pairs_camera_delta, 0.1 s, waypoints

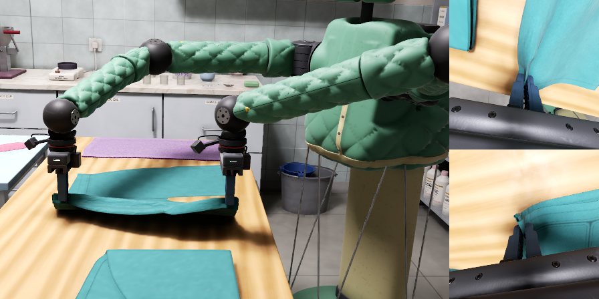R -418 119 1372, -4 98 20, -6 -21 98, 7. L 12 121 1285, -4 98 20, -6 -20 98, 4. Base. Camera 1375, 4 -96 -28

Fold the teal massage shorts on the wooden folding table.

R: position x=+0 y=-41 z=+14 rotation rx=-0.2 ry=+0.0 rz=+0.0 grip=+1 | L: position x=+0 y=-74 z=+24 rotation rx=-0.1 ry=+0.0 rz=-0.2 grip=-4 | base forward=+0 left=+0 turn_left=+0.0
